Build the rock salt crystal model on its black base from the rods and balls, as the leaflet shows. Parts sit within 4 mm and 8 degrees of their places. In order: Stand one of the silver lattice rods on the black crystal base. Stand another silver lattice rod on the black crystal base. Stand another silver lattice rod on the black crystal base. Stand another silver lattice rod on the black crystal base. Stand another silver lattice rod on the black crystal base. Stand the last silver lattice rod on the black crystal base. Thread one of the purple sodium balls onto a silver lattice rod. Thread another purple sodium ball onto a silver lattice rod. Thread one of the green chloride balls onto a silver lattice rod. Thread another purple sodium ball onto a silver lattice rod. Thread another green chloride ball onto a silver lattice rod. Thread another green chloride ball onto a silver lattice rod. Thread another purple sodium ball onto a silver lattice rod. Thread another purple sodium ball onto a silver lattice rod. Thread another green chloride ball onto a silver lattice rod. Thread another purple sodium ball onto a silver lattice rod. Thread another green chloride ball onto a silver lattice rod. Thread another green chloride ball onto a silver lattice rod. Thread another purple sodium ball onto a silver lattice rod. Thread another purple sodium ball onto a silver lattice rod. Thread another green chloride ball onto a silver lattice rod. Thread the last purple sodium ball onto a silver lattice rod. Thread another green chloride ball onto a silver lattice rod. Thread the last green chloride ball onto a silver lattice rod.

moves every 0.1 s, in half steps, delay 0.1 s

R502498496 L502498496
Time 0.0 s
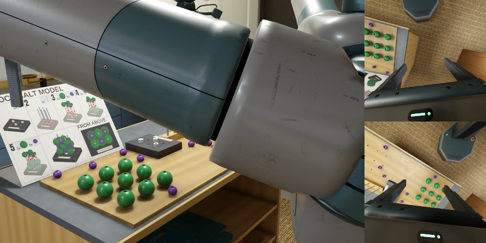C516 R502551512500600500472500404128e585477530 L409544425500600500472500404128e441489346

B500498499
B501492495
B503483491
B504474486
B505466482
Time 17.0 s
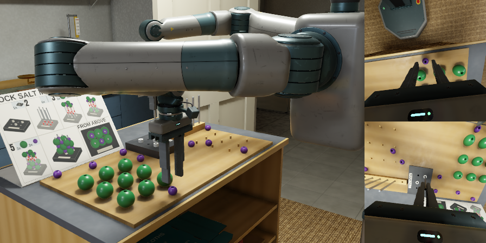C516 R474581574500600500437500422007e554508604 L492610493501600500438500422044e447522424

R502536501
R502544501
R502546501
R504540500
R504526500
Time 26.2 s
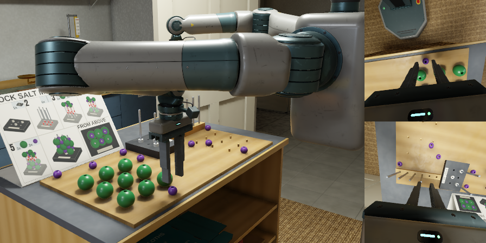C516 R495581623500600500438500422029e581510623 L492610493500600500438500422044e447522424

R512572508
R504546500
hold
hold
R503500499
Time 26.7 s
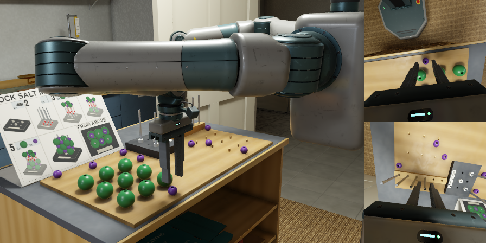C516 R496592624500600500438500422029e582516624 L492610493500600500438500422044e447522424

hold
hold
R503498499500500500471
hold
hold
hold
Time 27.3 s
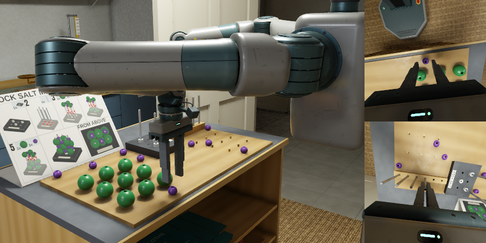C516 R497592624500600500438500422007e582516624 L492610493500600500438500422044e447522424

R503492499
R503480499
R503458499
R501434498
R491424485
R476428461
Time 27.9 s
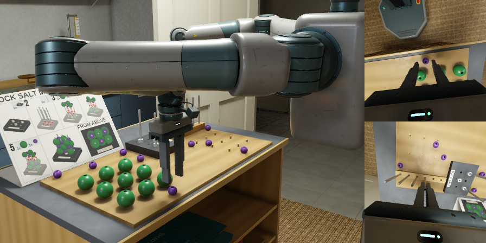C516 R496585624500600500438500422007e582512624 L492610493501600500438500422044e447522424

R457446434
R441466412
R434486399e421490451
R430498393e419496446
R431504392e419498441
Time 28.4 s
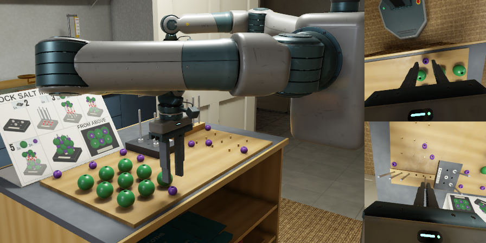C516 R486576609501600500438500422007e569507616 L492610493500600500438500422044e447522424

R431506392
R432508394
R436508400
R446508416
R460506438
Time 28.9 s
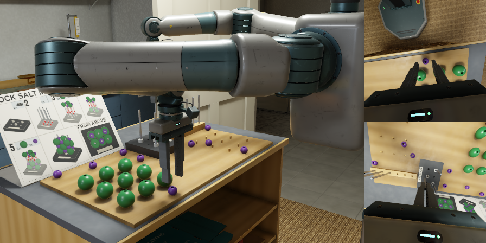C516 R471578587501600500437501422007e553508603 L492610493500600500438500422044e447522424

R478504461
R491502481
R499500493499500502500
hold
hold
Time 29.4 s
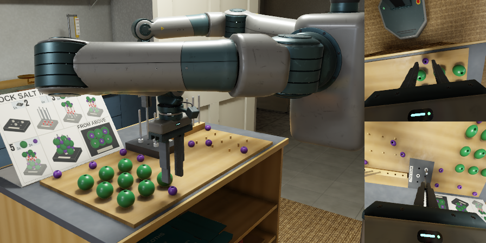C516 R466579580500600500438500422007e550509599 L492610493501600500438500422044e447522424

R504498502
hold
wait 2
R505498502
hold
hold
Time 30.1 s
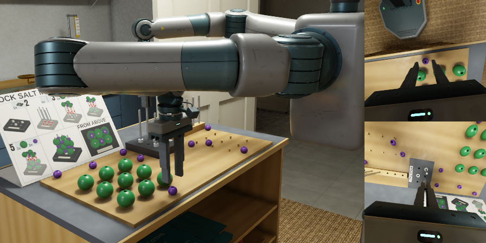C516 R467579581500600500438500422007e550509600 L492610493501600500438500422044e447522424

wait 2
R503508499
R503520499
R504530500
R504532502
R504534502
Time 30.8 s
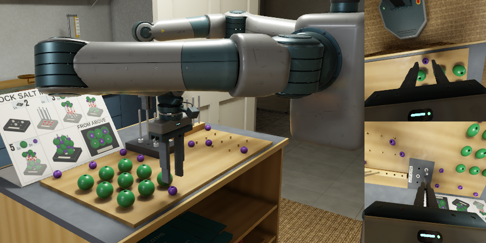C516 R467583581500600500438500422007e550511600 L492610493501600500438500422044e447522424

R503536499
R503538499
R503534499
R504522500
R504510500
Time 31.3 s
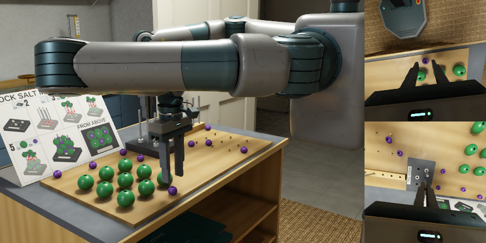C516 R467590581500600500438500422007e550516600 L492610493501600500438500422044e447522424

hold
hold
R504500500500500500519
hold
hold
